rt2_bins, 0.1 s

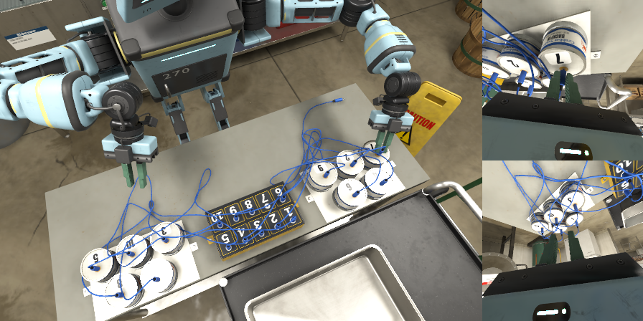R 489 -248 242, 51 -27 -82, 48 88 1, 22. L 596 481 88, 51 -26 -82, 47 88 1, 12. Base. Camera 825 -92 876, -41 15 -90, 37 93 -1

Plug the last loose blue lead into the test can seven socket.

0 128 128 128 128 128 128 205 128 128 125 128 128 128 254 128 128 128
